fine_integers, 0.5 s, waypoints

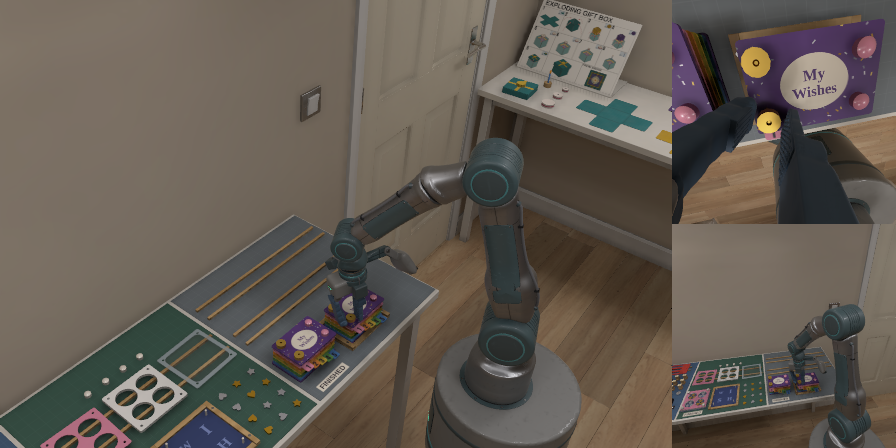R 393 -28 881, -9 -10 -99, -71 -69 13, 30. Base. Camera 90 1227 2148, 22 -76 -61, -95 -31 4
39274,-2761,88128,27808,-11696,-730,3002,0,0,0

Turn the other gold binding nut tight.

39853,-2736,88032,29348,-6467,-365,2002,-1,-24,-1
